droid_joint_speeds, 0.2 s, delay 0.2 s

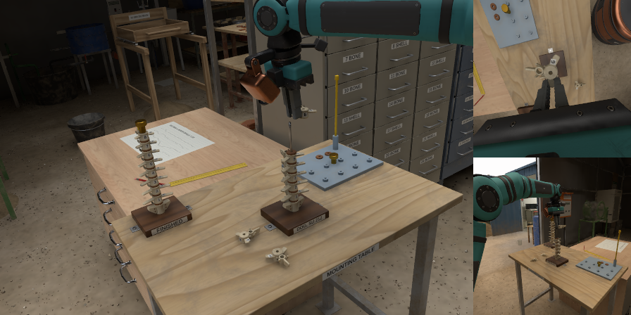R joints -2 18 70 -7 94 -70, 834 7 284, -3 -12 -99, -95 30 0, 10. Camera 338 740 605, 62 -66 -43, -76 -65 -10

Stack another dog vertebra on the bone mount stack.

[-0.05, 0.00, 0.01, 0.00, -0.05, -0.28, 1.00]
